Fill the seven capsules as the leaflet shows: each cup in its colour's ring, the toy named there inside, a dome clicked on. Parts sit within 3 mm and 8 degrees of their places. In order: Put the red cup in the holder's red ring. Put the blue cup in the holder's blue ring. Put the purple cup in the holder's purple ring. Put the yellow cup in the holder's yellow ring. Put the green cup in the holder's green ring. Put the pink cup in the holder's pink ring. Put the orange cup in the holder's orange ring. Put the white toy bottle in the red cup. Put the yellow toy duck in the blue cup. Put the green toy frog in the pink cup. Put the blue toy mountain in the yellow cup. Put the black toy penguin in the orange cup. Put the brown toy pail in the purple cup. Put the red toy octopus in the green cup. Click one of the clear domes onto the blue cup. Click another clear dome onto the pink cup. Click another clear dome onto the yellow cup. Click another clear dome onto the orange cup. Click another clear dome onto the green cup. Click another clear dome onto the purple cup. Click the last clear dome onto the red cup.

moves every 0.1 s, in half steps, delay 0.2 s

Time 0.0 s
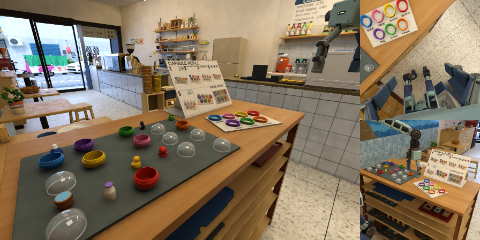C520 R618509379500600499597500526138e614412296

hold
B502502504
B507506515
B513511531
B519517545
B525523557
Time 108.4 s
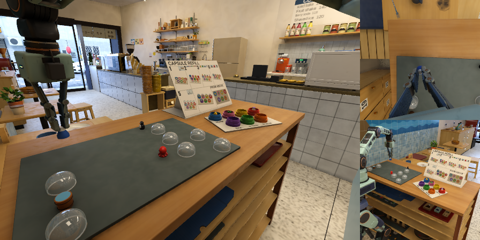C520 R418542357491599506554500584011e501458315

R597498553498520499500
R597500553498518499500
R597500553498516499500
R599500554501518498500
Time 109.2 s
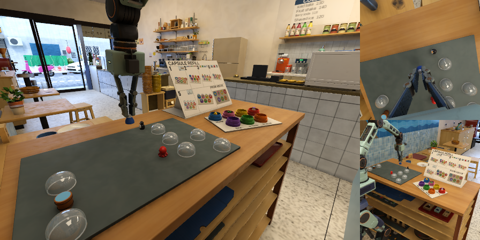C520 R460540381492599508575501566011e523435320

R599500554501518498500
R597500553500518500500
R597500553500518500500
R597498553499518497500
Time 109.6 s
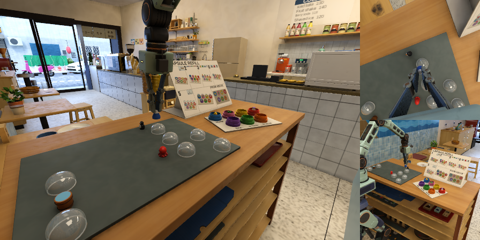C520 R481540392493599509583501556011e531430323

R600500552499516497500
R597500553500516500500
R597500553500518500500
R598500551500518500500
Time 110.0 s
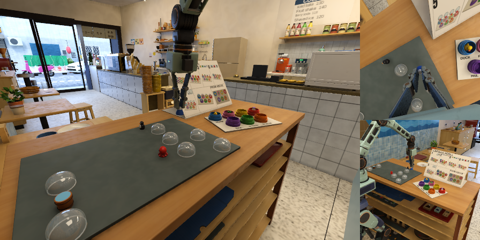C520 R502540404495599509589500545011e539429328

R598500551501518498500
R597500553501518498500
R597500553501518498500
R597500553500516500500
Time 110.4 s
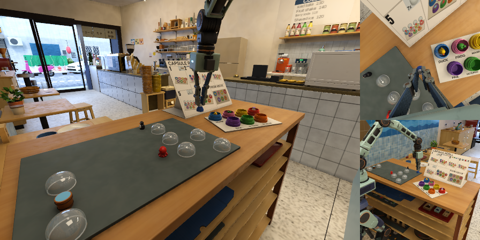C520 R524540416496599510595500532011e546429333

R597498553502516501500
R597500553502516501500
R597500553501518498500
R595500552501518498500
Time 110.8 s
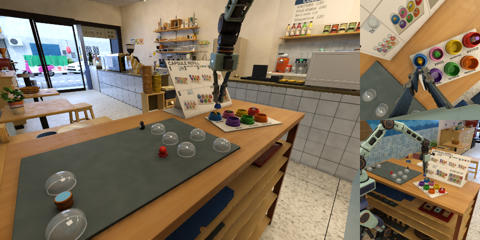C520 R542540426497599510598501521011e553432341

R595500552501518498500
R590504548500518500500
R580510542502518501500
R557516531
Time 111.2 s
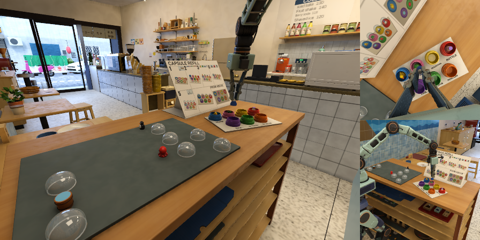C520 R565540440499599510600500506011e561439349

R531516518
R512512508501500498500
R503504502
hold
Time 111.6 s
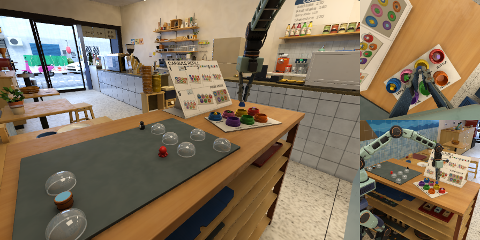C520 R576543446499599511600501500011e567445355

hold
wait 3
R503518499
R503534499
R503540499
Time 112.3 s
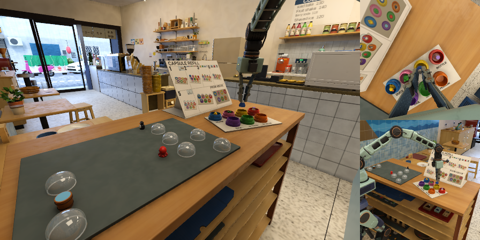C520 R576544446500599511600500500011e567446355

R501536498
R501532498
R500526500500500500513
R500514500
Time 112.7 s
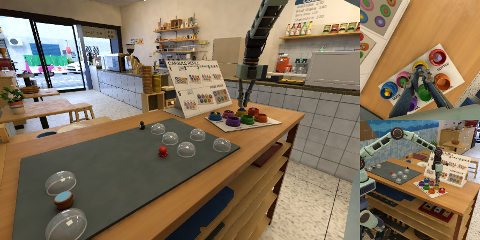C520 R577550446500599511600500500011e567448357

hold
hold
hold
hold
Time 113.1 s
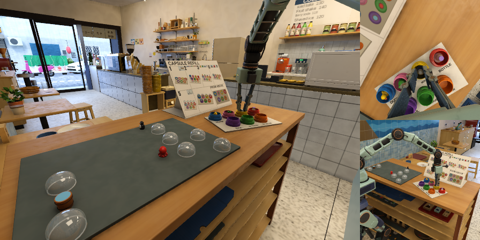C520 R577555445500599511600500500024e567450358

R492478497
R480460494500502500508
R450462481500510500500
R418480467497520501500
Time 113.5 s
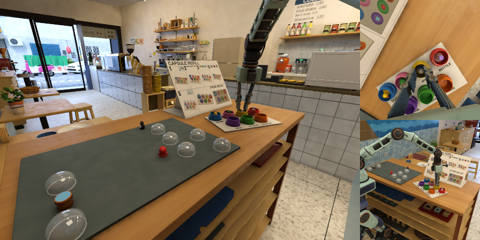C520 R576552445499599511600501500025e567449358

R400490462496524499500
R397494463496526499500
R397496460496526499500
R397498460497524501500
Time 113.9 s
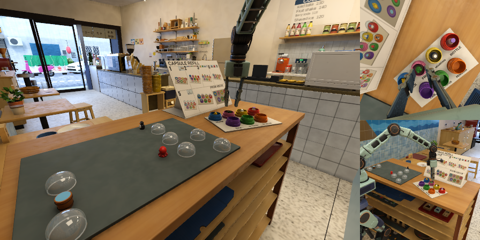C520 R561548439501600509599501487032e557443352

R394498461496524502500
R397498460496522502500e441502473
R399498461497522501500e442504471
R394498458497524501500
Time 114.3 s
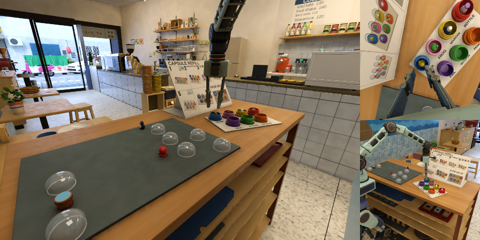C520 R538547430502600507595500468032e545441346

R397498460496524502500
R397498460496522502500
R397498460498522503500
R396496462498524503500
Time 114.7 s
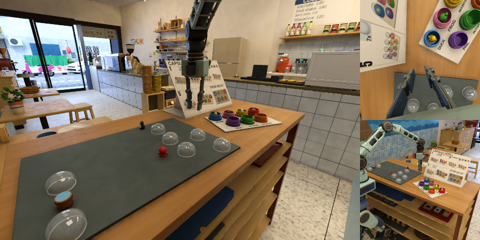C520 R513546420503600504587500450032e533442339

R399498461498524503500
R397498460498522503500
R397498460498524503500
R399500461496524502500
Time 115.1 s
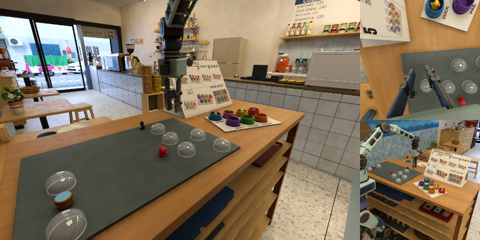C520 R493546412502600502578500437032e523445334

R405502466498524503500
R422506469498522503500
R445512478499514502500
R466518487
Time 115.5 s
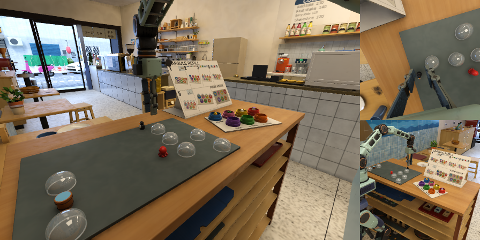C520 R469546402501600500564500423032e515451331

R482512495
hold
hold
R502500501
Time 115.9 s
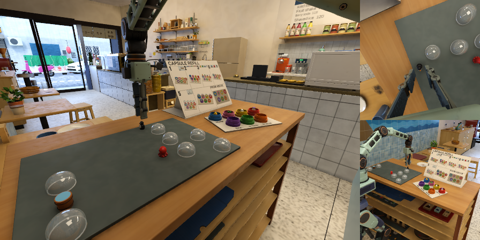C520 R463549399501600499560499420032e511456330

hold
hold
hold
R499516502502496501500
R497532501502492501500
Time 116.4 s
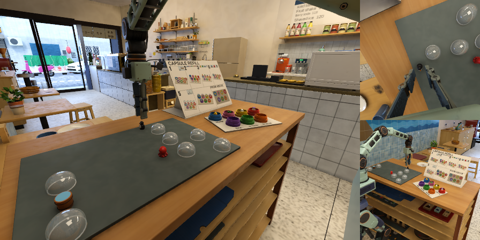C520 R463548399500600499560500420032e511456330

R497536501500494500500
R499528502
R500516500
hold
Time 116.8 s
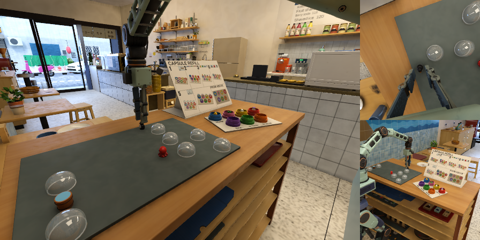C520 R463554400500600500563500423032e510457331

hold
R500498500500500500479
hold
hold
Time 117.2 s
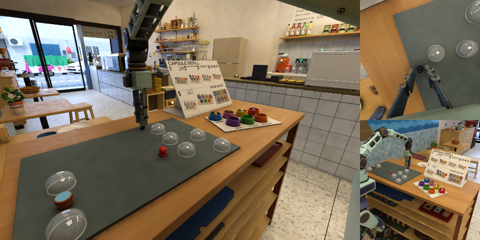C520 R463556400500600500563500423032e510458331

hold
hold
hold
R500476500500500500496
R503452502500500500505
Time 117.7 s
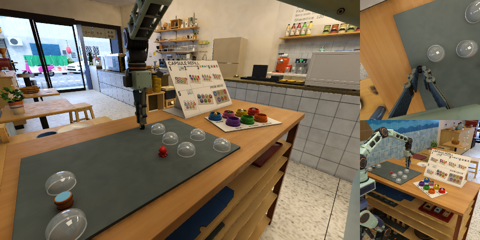C520 R463556400500600500563500423014e510458331

R526436505500498500500
R551440510500494500500
R574458516500482500500
R587480517498470499500
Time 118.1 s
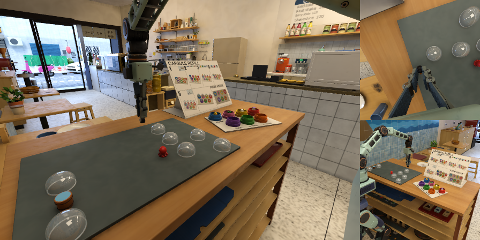C520 R465547400500600500564500423014e512454330

R596494518498468499500
R604496521498470499500
R606498521499472497500
R604500521501472498500e540474508
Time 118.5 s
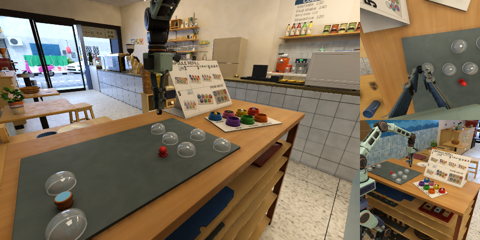C520 R483541404499600500577501436014e522443330

R602500520500472500500e540476508
R605498519498472499500
R605498522499472497500
R605500522501472498500
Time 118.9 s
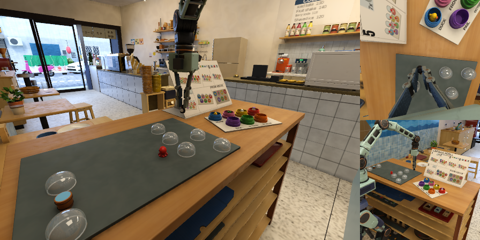C520 R506541409499600500589501455014e532436332

R604500521500472500500
R606498521501472498500
R606498521499472497500
R605498519498472499500
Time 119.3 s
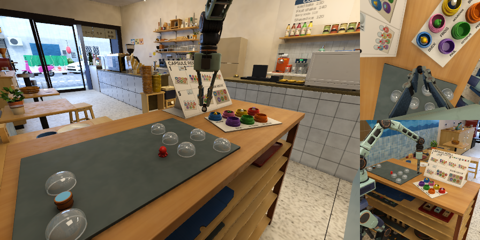C520 R528541414499600500597501474014e542433336

R605500522500472500500
R608500522501472498500
R605498519501472498500
R605498519501472498500
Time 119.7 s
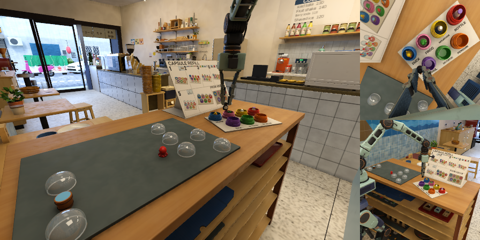C520 R552540419499600500600501496014e553432340

R606500521500470500500
R601502522500470500500
R589504518501474498500
R572508514501478498500
